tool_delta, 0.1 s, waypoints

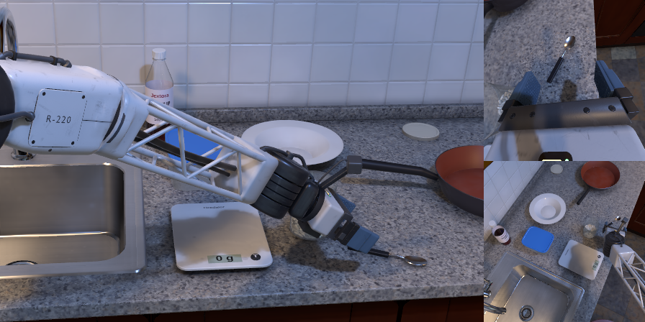R 228 710 1141, 81 55 21, 26 0 -97, 94. Camera 1694, 2 46 89, 100 -4 0

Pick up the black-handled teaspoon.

R499499510501500500500
